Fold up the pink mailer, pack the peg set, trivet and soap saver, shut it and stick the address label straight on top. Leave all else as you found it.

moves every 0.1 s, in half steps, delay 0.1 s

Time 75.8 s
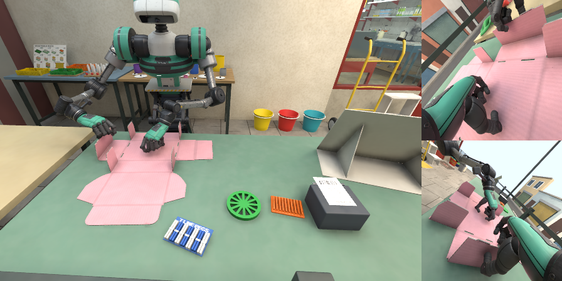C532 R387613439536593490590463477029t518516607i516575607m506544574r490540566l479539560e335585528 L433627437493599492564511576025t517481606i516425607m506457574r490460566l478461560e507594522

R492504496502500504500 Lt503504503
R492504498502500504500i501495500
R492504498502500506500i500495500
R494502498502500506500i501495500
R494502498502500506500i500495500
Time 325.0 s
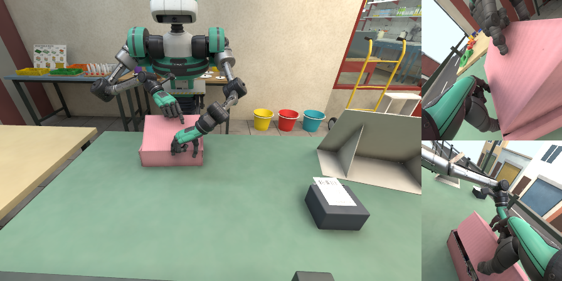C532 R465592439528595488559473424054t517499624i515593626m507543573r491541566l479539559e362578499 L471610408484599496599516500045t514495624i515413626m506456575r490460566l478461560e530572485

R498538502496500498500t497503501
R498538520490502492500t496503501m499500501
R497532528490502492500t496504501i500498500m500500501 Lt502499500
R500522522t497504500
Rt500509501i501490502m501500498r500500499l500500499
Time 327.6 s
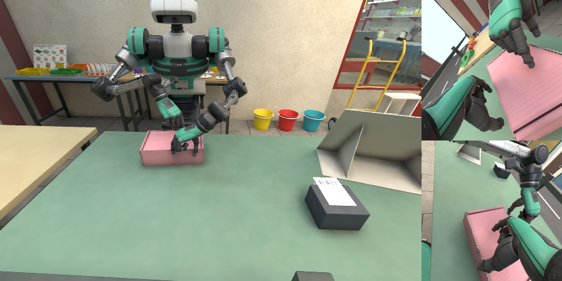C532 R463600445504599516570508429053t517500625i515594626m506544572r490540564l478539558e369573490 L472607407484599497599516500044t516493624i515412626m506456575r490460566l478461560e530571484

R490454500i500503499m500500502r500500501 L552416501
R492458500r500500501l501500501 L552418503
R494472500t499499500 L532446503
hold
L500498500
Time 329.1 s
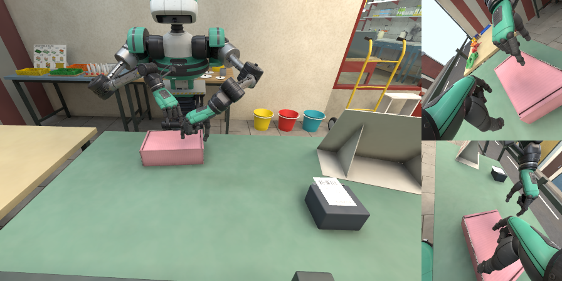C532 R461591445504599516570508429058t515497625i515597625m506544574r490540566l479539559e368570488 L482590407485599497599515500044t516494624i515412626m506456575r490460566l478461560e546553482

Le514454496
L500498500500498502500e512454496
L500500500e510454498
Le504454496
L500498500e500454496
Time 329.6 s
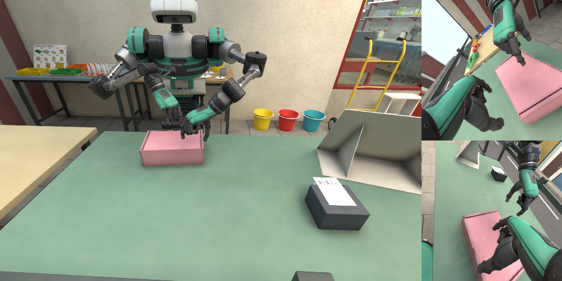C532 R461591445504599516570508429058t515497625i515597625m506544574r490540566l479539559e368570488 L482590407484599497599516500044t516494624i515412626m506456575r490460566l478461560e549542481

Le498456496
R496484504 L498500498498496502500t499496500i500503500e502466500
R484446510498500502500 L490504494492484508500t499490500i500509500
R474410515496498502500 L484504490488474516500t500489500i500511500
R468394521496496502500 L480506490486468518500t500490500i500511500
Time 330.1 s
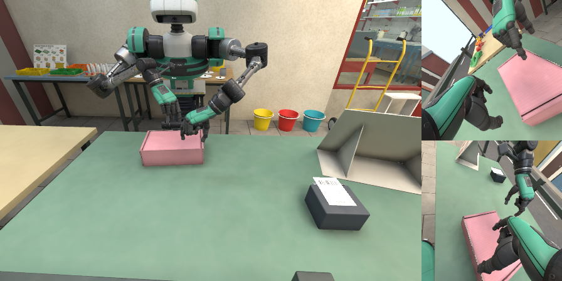C532 R459584446504599515570508429058t515497625i515597625m506544574r490540566l479539559e367568487 L481591406481598492598519507034t515487624i515419626m506456575r490460566l478461560e550533481

R466394521496496502500 L480506488486466518500t500501500i500501500
R462396519494496504500 L478506488486468518500t501495499i501507499m500500498r500500499l500500499
R452404519494496504500 L478506488486468518500t500499500i500504500m500500499r500499500l501500500
R438412521492494506500 L478506488486468518500t500496500
R422428518490492508500 L478508490486466518500t500499500i500501500m500500501
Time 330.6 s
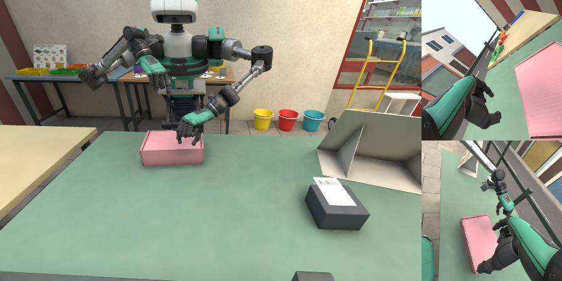C532 R449559451501600509572506431058t515497625i515597625m506544574r490540566l479539559e363558484 L475592402471592474588536531023t515480624i515428626m506456573r490460566l479461559e558536486

R408446516488490508500 L476506490486468518500t501491499i501509498m500500499r500500499l500500499
R398466514488490508500 L474506489486468518500t500498500i500501500m500500501r500501500l499500500
R392480514486488510500 L474506487486468518500
R390490512486488510500 L476504488486468518500m500500501r500500501l500500501e482480484
R390496512486488510500 L478506488486468518500e476488482
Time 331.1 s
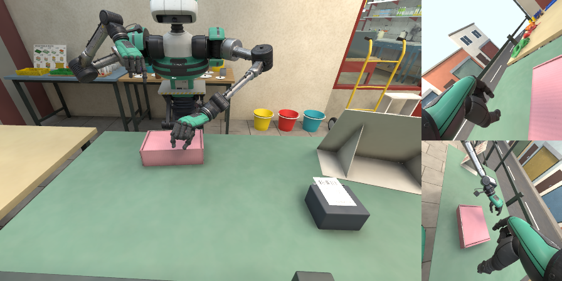C532 R424548454495600496578502437058t515497625i515597625m506544574r490540566l479539559e348552495 L469594398468583455569553549018t515477624i516430626m506457574r490460566l478461559e558536487

R400502512488490510500 L480506488486468516500e474498481
R418508510492492508500 L482504490488474512500
R436516511494494506500e462470591 L486506494492478510500
R446518509494494504500e483504568 L486504492492480510500e484522492
R440532509494494504500e509572544 L484506490490476512500
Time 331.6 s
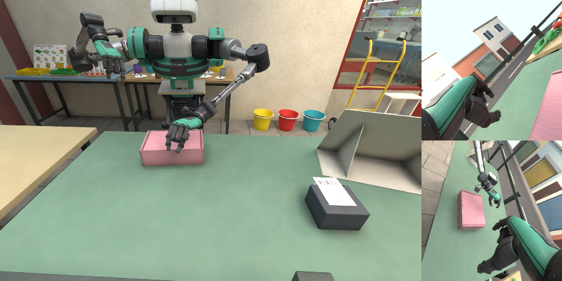C532 R401550456490598486582500442058t515497625i515597625m506544574r490540566l479539559e332545521 L465595395470575440549565557019t515477624i516430626m506457574r490460566l479461560e553536482

R428554511496496504500e529620541 L478508488488472514500
R422574514 L474508487486468516500
R428584516 L474508487486468516500
R434588517 L474506487486468516500
R438590515502500502500 L476506488486468518500
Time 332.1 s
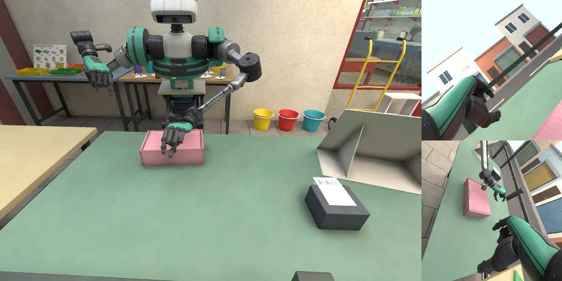C532 R383566458489598482583499444058t515497625i515597625m506544574r490540566l479539559e339569534 L459597391478564427525576560019t515477624i516430626m506457574r490460566l479461560e544545479

R438590515 L484506494490476512500
R438590515
R440590515
R442586515500498500500 L500498500
R460560511
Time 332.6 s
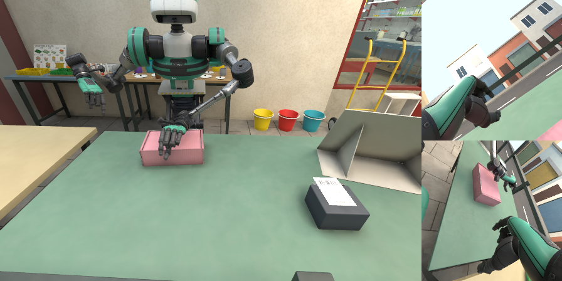C532 R367590462489598483583500444058t515497625i515597625m506544574r490540566l479539559e350583551 L457597389485559421512581558019t515477624i516430626m506457574r490460566l479461560e536552477

R482526504
hold
hold
hold
hold
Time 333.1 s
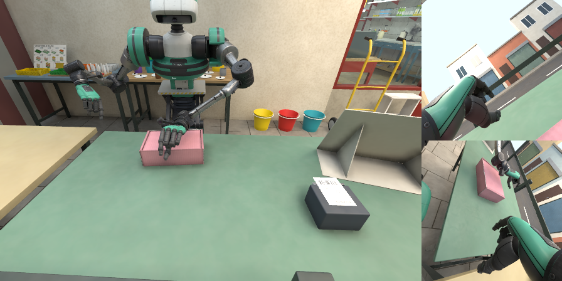C532 R363596463489598483583499445058t515497625i515597625m506544574r490540566l479539559e353585555 L457597389485559421512581558019t515477624i516430626m506457574r490460566l479461560e536552477

R500500502 B500501501
B502507502
B504515503
B506525505
B507534507
B509543508
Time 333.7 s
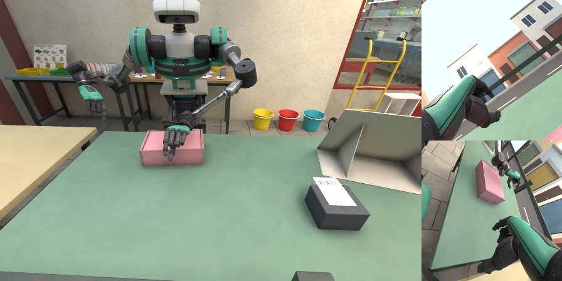C532 R369596461489598482584499445058t515497625i515597625m506544574r490540566l479539559e359585554 L463597388485559421511581558019t515477624i516430626m506457574r490460566l479461560e543552477

B511550510
B513557511
B514562512
B515567513
B515570515
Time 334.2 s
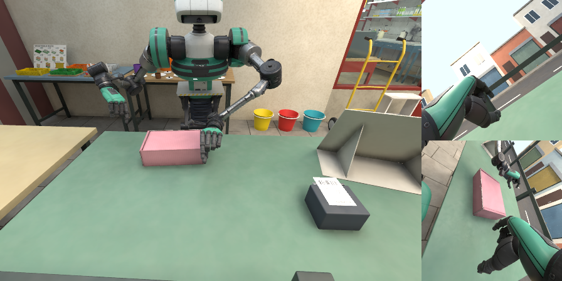C532 R399596453490598482586499448058t515497625i515597625m506544574r490540566l479539559e385585545 L496597384488559420509581558019t515477624i516430626m506457574r490460566l479461560e572552475

B516572515
B516572514
B516572514
B515570514
B515566514
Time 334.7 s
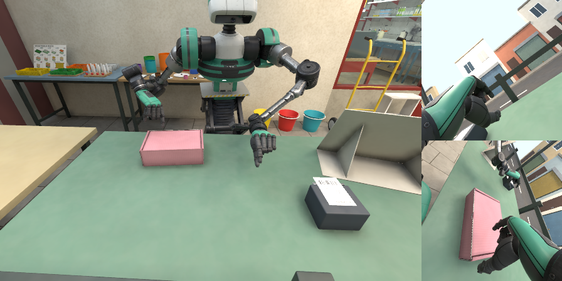C532 R441596444491598482588500453058t515497625i515597625m506544574r490540566l479539559e422585535 L541597379492559420506581559019t515477624i516430626m506457574r490460566l479461560e612552474

B514561512
B512555511
L496500499500500500500 B511549510
L496498501 B509541508
B507533506
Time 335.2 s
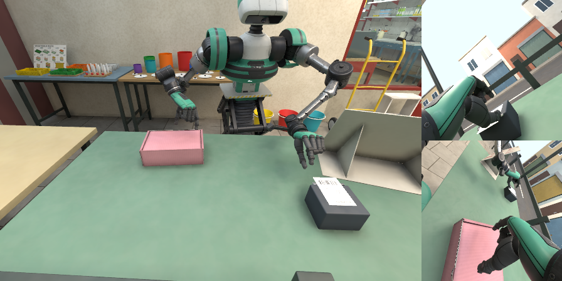C532 R477595438491598481590500457058t515497625i515597625m506544574r490540566l479539559e454585528 L579597377495559419503581559019t515477624i516430626m506457574r490460566l479461560e646552476

B505523505
B504514503
hold
hold
R496500499500500500500
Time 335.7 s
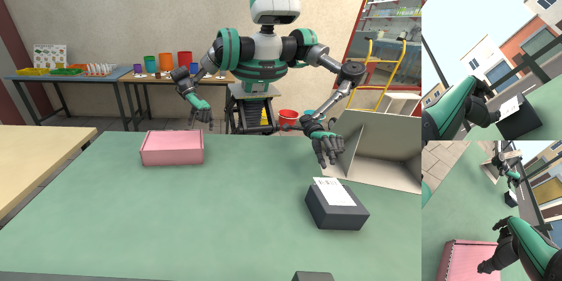C532 R489595436491598481591500458058t515497625i515597625m506544574r490540566l479539559e465585526 L593597377496559419502581559019t515477624i516430626m506457574r490460566l479461560e658552476

hold
hold
hold
hold
R500500502
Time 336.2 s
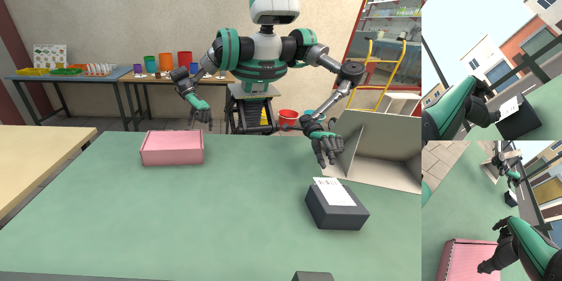C532 R489595436491598481591500458058t515497625i515597625m506544574r490540566l479539559e465585526 L592597377497559419503581559019t515477624i516430626m506457574r490460566l479461560e658552476

hold
hold
hold
Le493482491
L498498500e485460481
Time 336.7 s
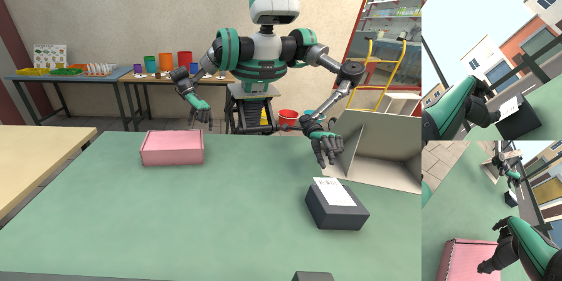C532 R489596436491598481591500458058t515497625i515597625m506544574r490540566l479539559e465585526 L592597377497559419503581559019t515477624i516430626m506457574r490460566l479461560e658552476

Le476446475
Le472444477
L502498500e467444478
L500498500e463444479
L500496500500500500500e461450481
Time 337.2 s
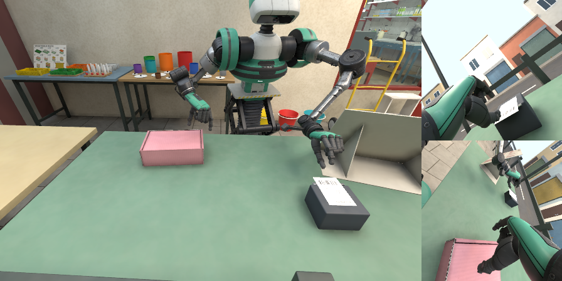C532 R489596436491598481591500458058t515497625i515597625m506544574r490540566l479539559e465584526 L592597377497559419503581559019t515477624i516430626m506457574r490460566l479461560e652540471

Le473468489
hold
hold
hold
hold
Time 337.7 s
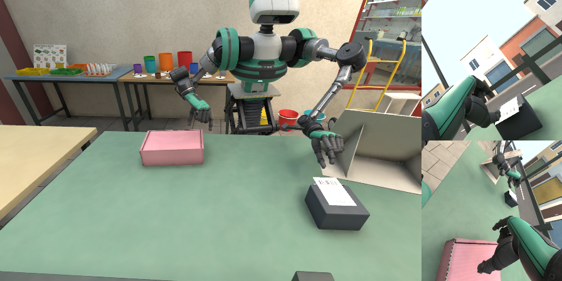C532 R489596436491598481591500458058t515497625i515597625m506544574r490540566l479539559e465584526 L592597377497559419503581559019t515477624i516430626m506457574r490460566l479461560e646533468

Le506506501
L500500500e523528508
L500502500e540550517
L502502500e543562524
L502502502500500500500e538564527
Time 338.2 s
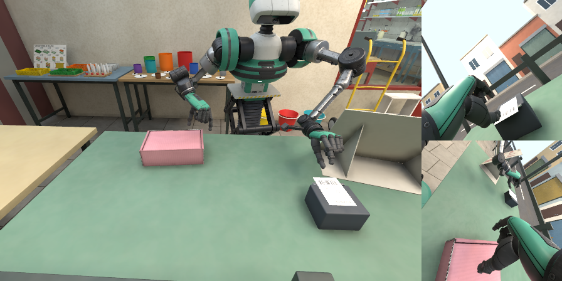C532 R489596436491598481591500458058t515497625i515597625m506544574r490540566l479539559e465585526 L592597377497559419503581559019t515477624i516430626m506457574r490460566l479461560e650538470

Le533564530
Le527566531
L502502500e521568532
L500502500e515566533
Le508566534
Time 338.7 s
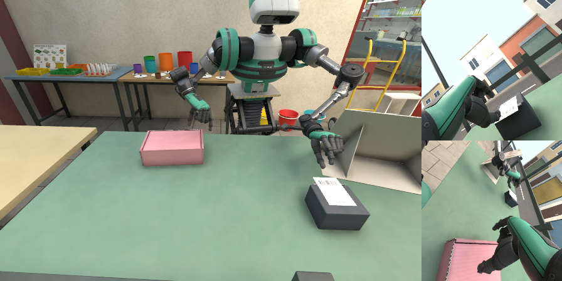C532 R489596436491598481591500458058t515497625i515597625m506544574r490540566l479539559e465585526 L592597377497559419503581559019t515477624i516430626m506457574r490460566l479461560e658554477

L500500502e502564535
L500502502e496564536
L500502502500500500500e493550531
Le495528517
hold
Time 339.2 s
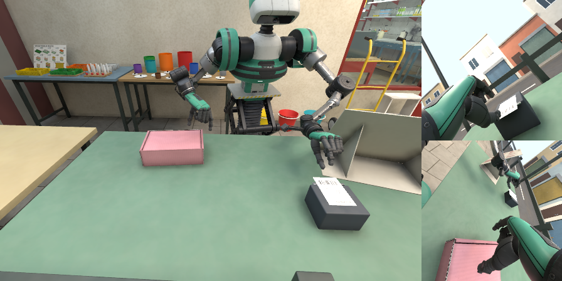C532 R489595436491598481591500458058t515497625i515597625m506544574r490540566l479539559e465585526 L592597377497559420502581559019t515477624i516430626m506457574r490460566l479461560e658570486

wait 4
L500498502
hold
hold
L502500502
L502500502500502500500
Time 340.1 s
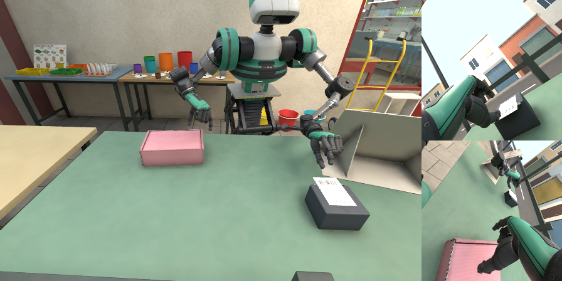C532 R489596436491598481591500458058t515497625i515597625m506544574r490540566l479539559e465585526 L592597377497559419502581559019t515477624i516430626m506457574r490460566l479461560e658571486

hold
hold
L502500502
hold
hold
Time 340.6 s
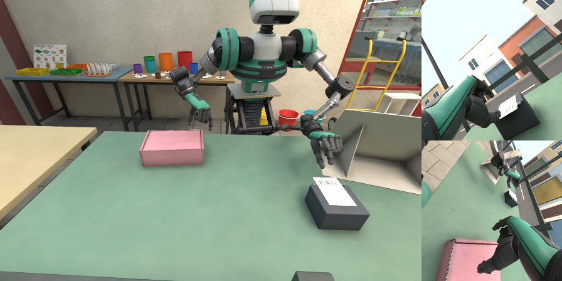C532 R489596436491598481591500458058t515497625i515597625m506544574r490540566l479539559e465585526 L592597378496559419503581559019t515477624i516430626m506457574r490460566l479461560e659571487

hold
L500498502
hold
L502500502
L502500502
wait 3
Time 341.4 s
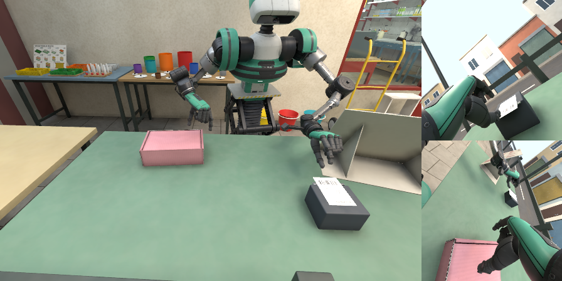C532 R489596436491598481591500458058t515497625i515597625m506544574r490540566l479539559e465585526 L593597378496559419503581559019t515477624i516430626m506457574r490460566l479461560e659571487

L499516494
L498534487
L498544486
L497540483
L499528482
L500512480
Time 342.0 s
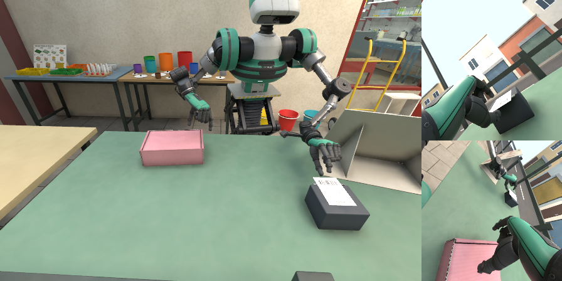C532 R489596436491598481591500458058t515497625i515597625m506544574r490540566l479539559e465585526 L592605375496559419503581559019t515477624i516430626m506457574r490460566l479461560e655573486

L500502478
L500502480
L500502488
L499500496
hold
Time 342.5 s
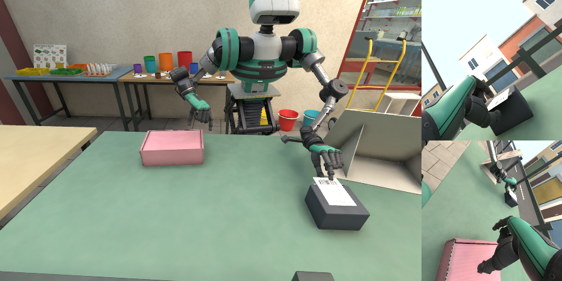C532 R489596436491598481591500458058t515497625i515597625m506544574r490540566l479539559e465585526 L592607370496559419502581559019t515477624i516430626m506457574r490460566l479461560e651574484

hold
Lt500495500i500506500
hold
Lt500495500i500506500
Lt500496500i500506500
Lt499496500i500506500
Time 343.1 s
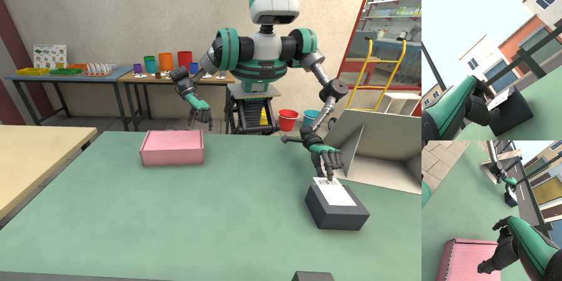C532 R489596436491598481591500458058t515497625i515597625m506544574r490540566l479539559e465585526 L592607370496559419503581559011t515472624i516435626m506457574r490460566l479461560e651574484

Lt499496500i500507500
Lt500496500i501507500
Lt500496500i501507500
Lt500496500i501506499
Lt500496500
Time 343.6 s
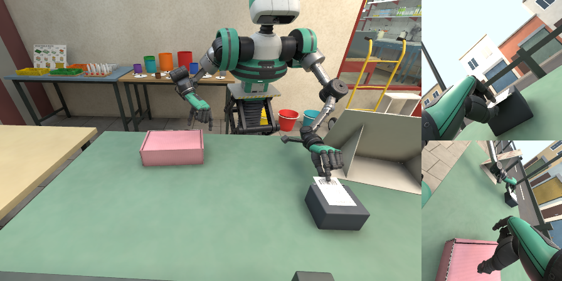C532 R489596436491598481591500458058t515497625i515597625m506544574r490540566l479539559e465585526 L592607370496559419503581559001t515466624i516445626m506457574r490460566l479461560e651574484

Lt500495500
Lt500494500i500501500
Lt500498499i500503499
Lt501495498i501509497m500500498r500500498l500500498
Lt501491496i502513495m500500497r500500497l501500497
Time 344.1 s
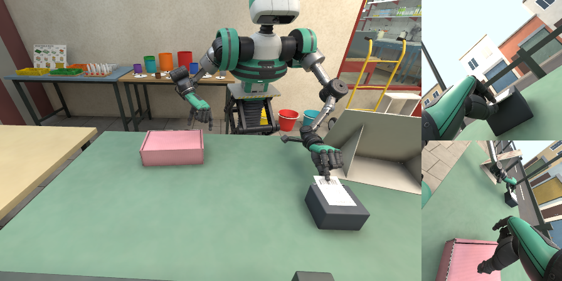C532 R489595436491598481591500458058t515497625i515597625m506544574r490540566l479539559e465585526 L592607371496559419503581559000t515463625i516446626m506457574r490460566l479461560e651574484

Lt501489496i502513495m500500497r500500497
L500500500m500500497r500500497l501499497
L499494504t501491497i502512495m500500497r500500497
L499484506m500500497r500500497l500500498
L499472508m500500497r500500497l500500498
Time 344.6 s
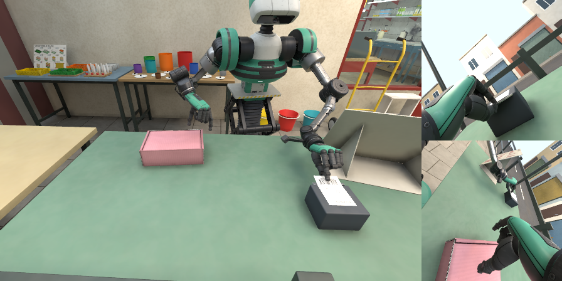C532 R489596436491598481591500458058t515497625i515597625m506544574r490540566l479539559e465585526 L592606370496559419502581559000t515461624i517449625m506456570r490460562l479460556e651574484

L498456510m500500497l500500498
L499438508m500500497r500499497l500499498e523476496
L501426506e526470492
L501412506m500499497l500499498e530466493
L501410508r499499499e527468495
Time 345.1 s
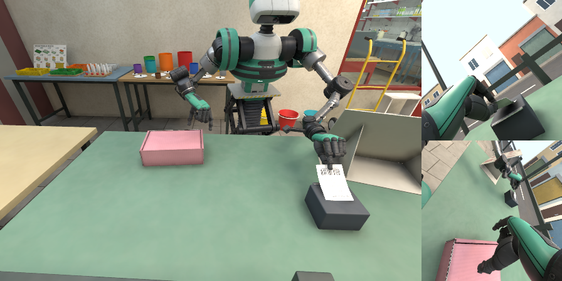C532 R489595436491598481591500458058t515497625i515597625m506544574r490540566l479539559e465584526 L592594372496559419503581559000t515461624i517451625m506456565r491459558l479460553e656569484

L501436506e517476495
L499474504
Lr500499499l500499500
hold
hold
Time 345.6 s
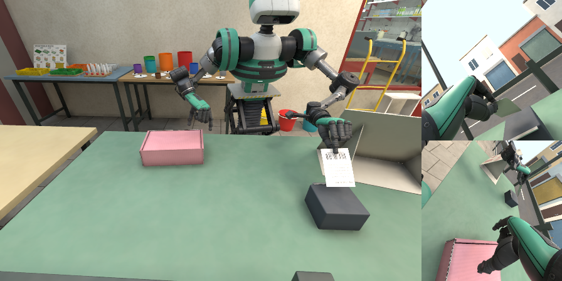C532 R489596436491598481591500458058t515497625i515597625m506544574r490540566l479539559e465585526 L592582374496559419503581559000t515461624i517451625m506455563r490458557l478459551e660565483

hold
hold
B498497501
B496493502
B494490503
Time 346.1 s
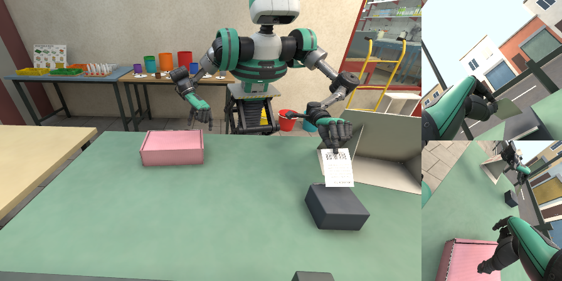C532 R489595436491598481591500458058t515497625i515597625m506544574r490540566l479539559e464585526 L592582373496559419503581559000t515461624i517451625m506455563r490458556l478458551e660565484

B493487504
B491483505
B489479506
B487477507
B486473508
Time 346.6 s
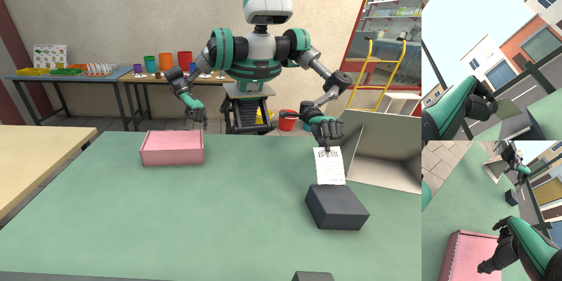C532 R482595437491598481591500459058t515497625i515597625m506544574r490540566l479539559e456585527 L586582376497559419502581559000t515461624i517451625m506455563r490458556l478458551e652565488

B484470509
B482467510
B481465511
B480462511
B478460512
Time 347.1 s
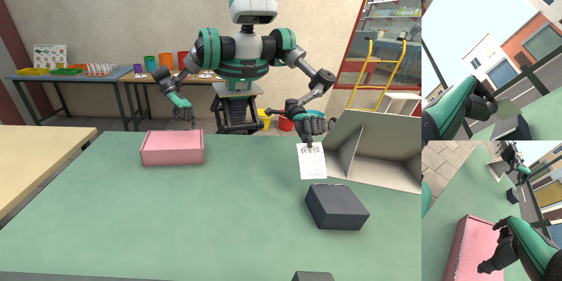C532 R469596440492598481593500462058t515497625i515597625m506544574r490540566l479539559e440585529 L575582383500559419500581559000t515461624i517451625m506455563r490458556l478458551e637565496

B477458512
B477457513
B476455514
L500500500500498500500 B475453514
B474452514
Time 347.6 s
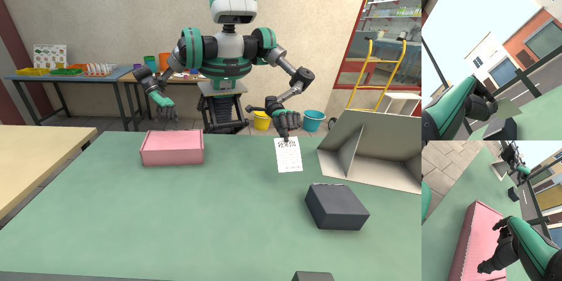C532 R450596443493598480594500467058t515497625i515597625m506544574r490540566l479539559e417585530 L558582390503559419497581559000t515461624i517451625m506455563r490458556l478458551e616565506

B474451514
B473450515
B473450515
B473451515
B474451515
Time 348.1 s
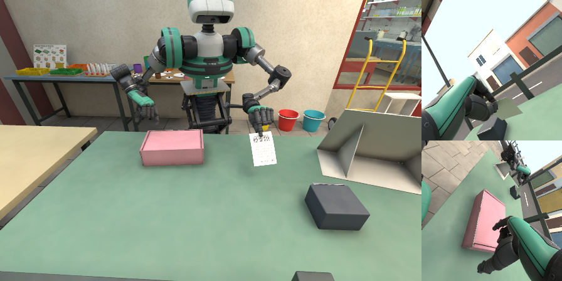C532 R428596445494598480596500471058t515497625i515597625m506544574r490540566l479539559e391585531 L539582399508559420494581559000t515461624i517451625m506455563r490458556l478458551e590565517

B474451515
B474451515
B475452514
B475454514
B476456513
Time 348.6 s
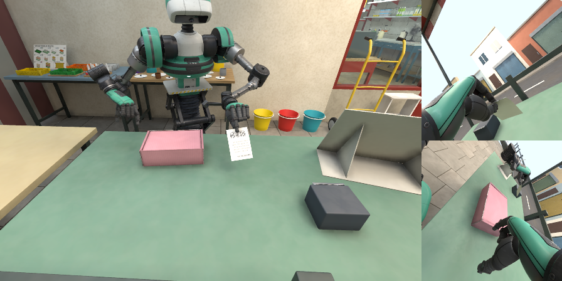C532 R406596447495598480597500477058t515497625i515597625m506544574r490540566l479539559e364585530 L519582406513559420491581558000t515461624i517451625m506455563r490458556l478458551e564565527

B477457513
B478459512
B479461512
Li502509497r500499499 B480464511
B482466510
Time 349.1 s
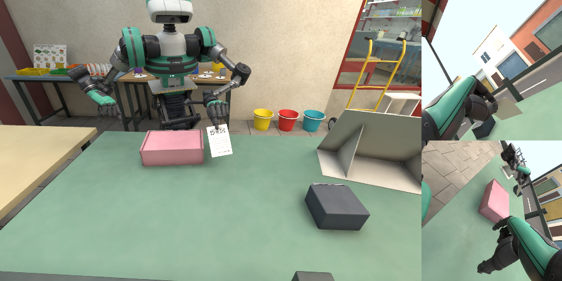C532 R386596447496598480598500481058t515497625i515597625m506544574r490540566l479539559e342585528 L502582411516559421488581558000t515461624i517451625m506455563r490458556l478458551e541565534

B483469509
B485472508
B486475508
B488478507
B490481506
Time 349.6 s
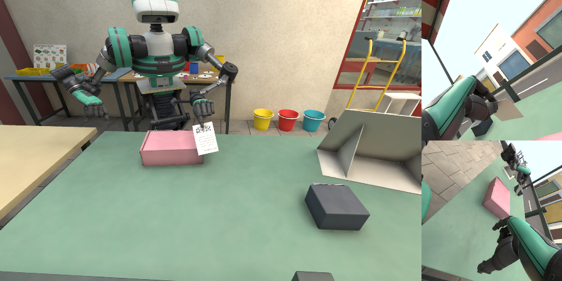C532 R373596446497598480599500484058t515497625i515597625m506544574r490540566l479539559e325585526 L489582414519559421486581557000t515461624i518451625m506455563r490457556l478458551e525565538

B492485504
B493488503
Lt502491497 B495492502
B498495502
hold
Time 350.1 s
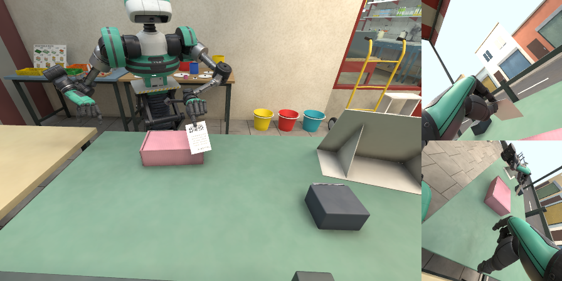C532 R366596446497598480599500486058t515497625i515597625m506544574r490540566l479539559e317585525 L483582416520559422485581557000t515461624i518451625m506455563r490457556l478458551e517565540

hold
hold
hold
hold
R537498480504498500500t500503499i500494500 L483500512499502502500
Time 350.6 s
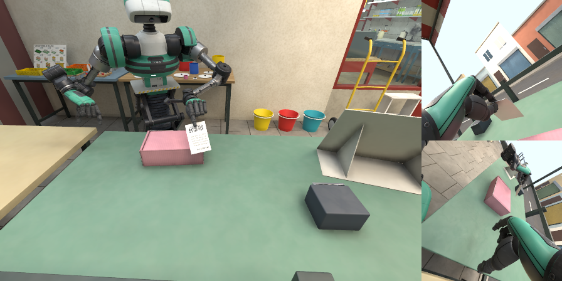C532 R366596446497598479599500486058t515497625i515597625m506544574r490540566l479539559e317585525 L483582416520559422485581557000t515461624i518451625m506455563r490457556l478458551e516565540

R576496460509496500500t500508499i500488500 L469500522498504504500
R597494450512494499500t500510499i500487500 L460500527496506504500
R597494450510496498500t500512500i500487500e522478399 L460500527496506504500
R595494449510496498500t500513500i500487500e536482402 L459500529496504504500
R595494449510496498500t500512500i500488500e550486404 L458500530497504505500
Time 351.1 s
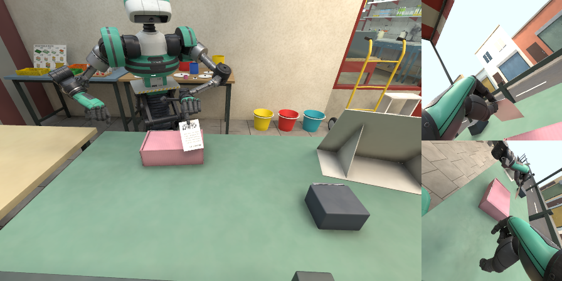C532 R383595437497599487599501490040t515508624i515582625m506544574r490540566l479539559e318580506 L476582421516557420485582556000t515461624i518451625m506455563r490457556l478458551e516567542

R595494449510496498500t500510500i500488500e565490412 L459498529497506505500
R598494448511496496500t500509500i500495500e579496419 L459500529497506505500
R598494448509494496500t500509500i500495500e589496426 L461498529496506504500
R598494448508494497500t500501499i500496499 L459500529496506504500
R598494448510494498500t501508498i502486497m500500498r500500498l500500499 L460498527496504504500
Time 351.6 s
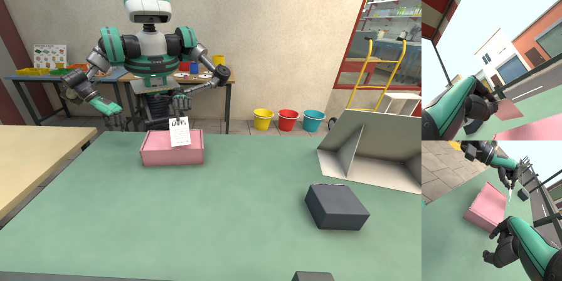C532 R408594425498600497600501495016t515524624i515568625m506544574r490540566l479539559e336577484 L465582428510556418484583554000t515461624i518451625m506455563r490457556l478458551e516570545

R598492448510496498500t500503500i500499500m500500501r500500501l500500501 L459500529497504505500
R599494449511496496500t500506499i500496499m500500499r499500500l500499500 L459500529496506504500t503491497
R593494453508496497500t499497501i499506501m500500501r500500501l500500501 L461500528496506504500
R562496471505496498500t500501500i500499500 L476500517
R526496488t501508498i501493498m500500498r500500498l500501498 L490498506
